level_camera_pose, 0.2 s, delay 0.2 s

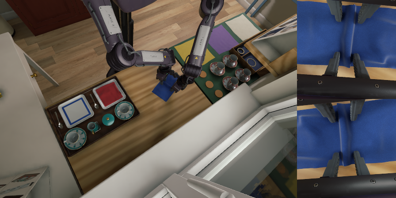R 205 870 466, 16 98 -11, -59 0 -81, 30. L 272 871 416, -15 98 11, 59 0 80, 28. Base. Camera 886, 11 93 35, 99 -12 0
R551718366516598489441500419030 L568718354485598511559500580028 B500500500

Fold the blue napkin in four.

R551718366516598489441500419026 L568718354485598511559500581026
